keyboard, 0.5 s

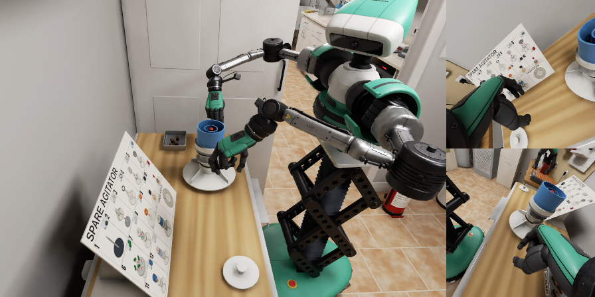R 32 613 1119, 21 98 -2, -9 0 -100, 8, tips 15 30 124, 15 63 125, 6 43 74, -10 40 66, -22 39 60. L 48 514 665, 0 100 0, 100 0 8, 46, tips 15 -16 124, 24 -77 125, 6 -77 126, -10 -40 66, -21 -39 60. Base. Camera 751, 3 56 83, 100 -6 0

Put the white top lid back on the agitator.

L> d24 f72 s92 x1
